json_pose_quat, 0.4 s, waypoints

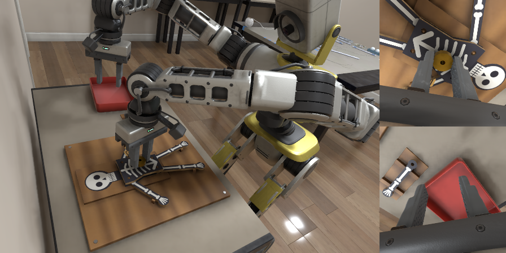R 468 -306 112, 0 0 -100, 76 -65 0, 45. L 510 -38 44, 0 0 -100, 99 17 0, 25. Base. Camera 746 327 483, -58 -56 -59, -77 61 18
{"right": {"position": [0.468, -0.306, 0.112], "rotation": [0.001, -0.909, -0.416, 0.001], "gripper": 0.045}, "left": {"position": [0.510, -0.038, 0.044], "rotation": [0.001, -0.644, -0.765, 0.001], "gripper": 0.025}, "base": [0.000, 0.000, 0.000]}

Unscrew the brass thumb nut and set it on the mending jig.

{"right": {"position": [0.468, -0.306, 0.111]}, "left": {"position": [0.506, -0.032, 0.061], "rotation": [0.001, -0.657, -0.754, 0.001], "gripper": 0.000}}
